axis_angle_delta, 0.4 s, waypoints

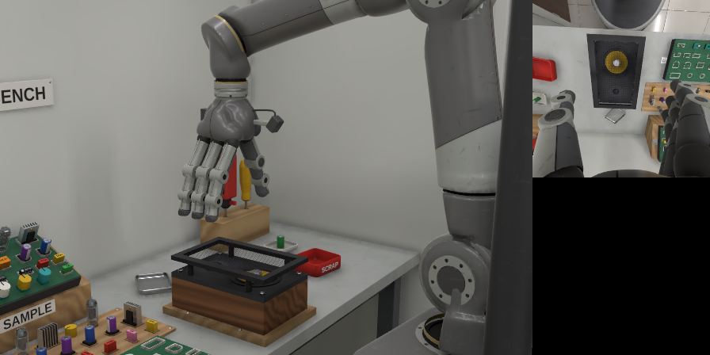R 506 35 1031, 0 0 -100, -12 99 0, 152, tips 0 -92 176, 30 90 178, 0 90 178, -30 90 178. Base. Camera -342 869 1341, 66 -72 -23, -74 -68 1

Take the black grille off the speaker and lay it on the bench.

position: 0.0 -0.2 -3.7; thumb: 0.0 0.0 0.0; index: 0.0 0.0 0.0; middle: 0.0 0.0 0.0; ring: 0.0 0.0 0.0
base: 0.0 0.0 0.0
